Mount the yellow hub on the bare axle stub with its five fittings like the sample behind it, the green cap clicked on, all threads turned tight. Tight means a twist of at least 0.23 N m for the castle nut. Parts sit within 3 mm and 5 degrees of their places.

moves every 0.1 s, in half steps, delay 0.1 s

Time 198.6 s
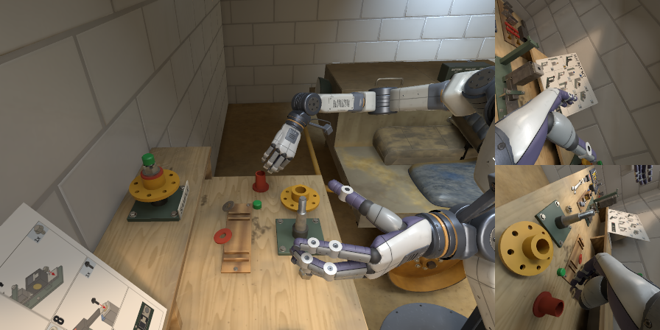C534 R517635446448585508485500401004t516537622i521551624m504562624r487561621l473556610e614607502 L523572326415484551553485584096t515512623i521394624m504394625r487393622l472396602e610643287

R521466444t500502501i500499500m500496500r500495500
R507488480t500504500m500495500r500494500
Rt500505500m500495500r500494500
R499500502500500500500t500505500m500495500
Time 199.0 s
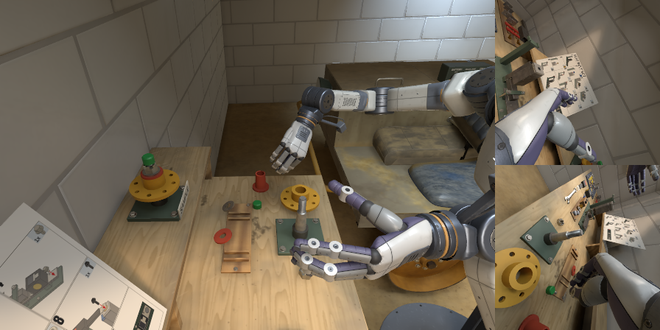C534 R522628434448585508485500401002t515537624i521550625m504557625r487555622l473553609e611606501 L523572326415484551553485584096t515512623i521394624m504394625r487393622l472396602e610643287

R500500500t500505500m500495500
Rt501504499i500497499m500499500
Rt501510497i499494498m500498499
Rt501507497i499495498
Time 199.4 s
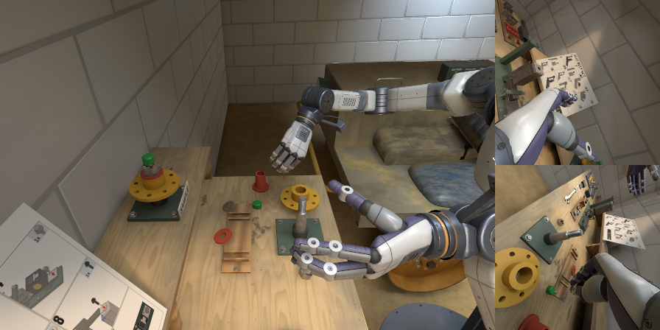C534 R522628434448585508485500401000t515541625i521551626m504552625r487551622l473553609e611606501 L523572326415484551553485584096t515512623i521394624m504394625r487393622l472396602e610643287

Rt501504499i500497499m500499500
Rt501503499
hold
R495506511t501500500i499500500m500504501r500503500l499503500
R486514529t500487501i501514502m500515501r500513501l497513502
R476524549t500473501i500523501m500525501r500524501l499525501
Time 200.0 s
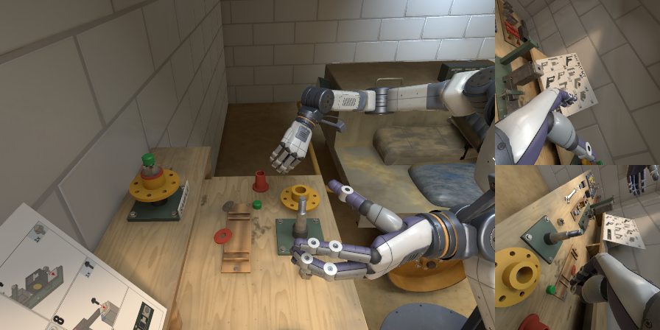C534 R521628435448585508485500401000t515542624i521552626m504552625r487552622l472554609e611606501 L523572326415484551553485584096t515512623i521394624m504394625r487393622l472396602e610643287

R468534568t500472500i500525500m500526500r500525500l500524500
R464536576i499517498r500516499l501516499
R464536576i499511498m500508499r500510499l502509498
R469530562
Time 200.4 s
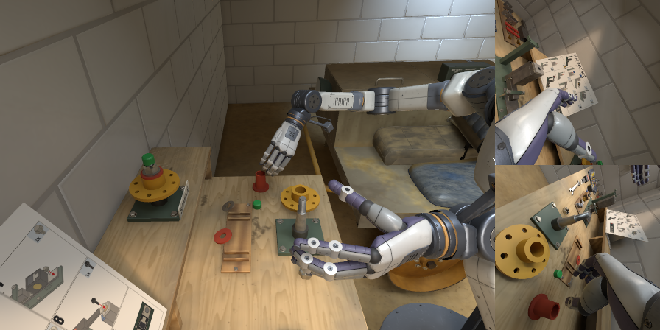C534 R515635449448585508485500401049t515514625i521577626m504580626r487578622l471580610e613607502 L523572326415484551553485584096t515512623i521394624m504394625r487393622l472396602e610643287

R478522543l501503499
R487512525
R496504509502500501500
hold
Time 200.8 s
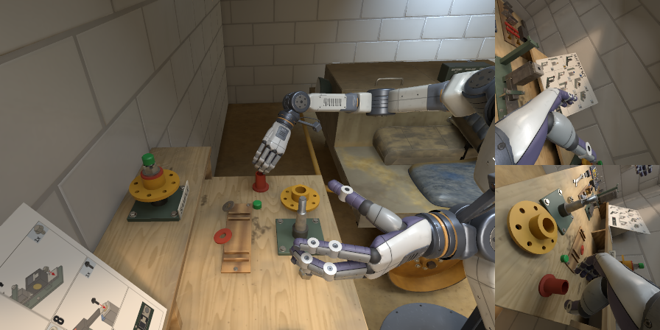C534 R510640459448585508485500401056t515511624i521582625m504582625r487582622l472585609e613608501 L523572326415484551553485584096t515512623i521394624m504394625r487393622l472396602e610643287

hold
hold
hold
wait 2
R499518502
